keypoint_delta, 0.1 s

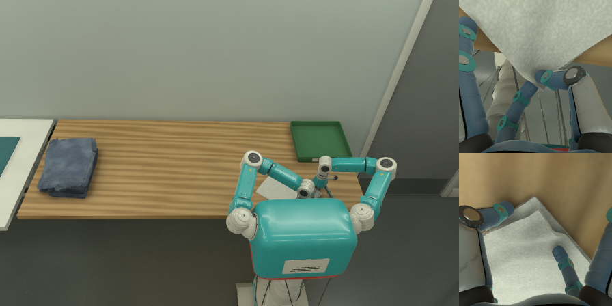R 550 1625 1319, -3 100 -7, -58 -8 -81, 64, tips 0 -39 123, 96 0 108, 0 39 123, -96 0 108. L 427 1612 1162, 0 100 0, 58 0 82, 0, tips 0 8 119, 76 0 122, 0 -5 118, -75 0 122. Base. Camera 1643, 3 71 70, 100 -4 0

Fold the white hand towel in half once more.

R500503499502501504497501497t500500500i500500500m500500500r500500500 L500500500t500477481i500500500m500530470r500500500 B500500500
